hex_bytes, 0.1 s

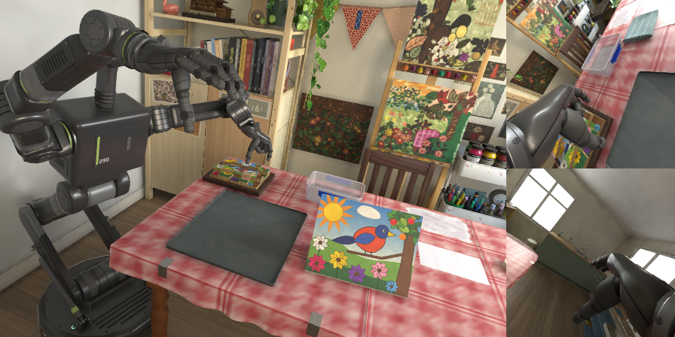R -45 151 545, 56 77 -31, 70 -63 -32, 96, tips 15 -12 123, 21 106 124, 4 106 125, -13 107 122, -28 104 102. L 86 522 1252, 0 100 1, -85 0 -52, 55, tips 15 1 124, 15 -94 125, 6 -44 74, -10 -40 66, -22 -39 60. Base. Camera 702, 5 41 91, 99 -12 0

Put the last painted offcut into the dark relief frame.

7FA7FD7F78008008000008008008008008008008008008008008008008008008008218467F28008008006DD800800800800800800800800800800800800800800800800800800
